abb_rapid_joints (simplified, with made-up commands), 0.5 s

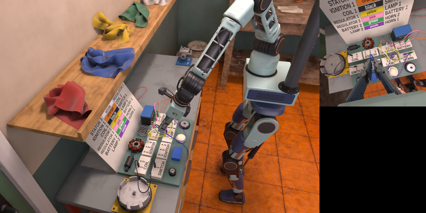R joints -61 39 -7 98 -32 34 81, 436 421 981, 42 -2 -91, 0 -100 2, 8. Torso joints 434. Base. Camera 244 1104 1721, 21 -72 -66, -97 -25 -3
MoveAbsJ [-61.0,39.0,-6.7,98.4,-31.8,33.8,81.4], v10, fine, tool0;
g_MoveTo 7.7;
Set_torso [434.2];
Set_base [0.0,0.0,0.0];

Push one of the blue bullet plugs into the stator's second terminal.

MoveAbsJ [-63.1,52.9,-14.5,91.5,-37.0,23.1,88.4], v300, fine, tool0;
g_MoveTo 4.9;
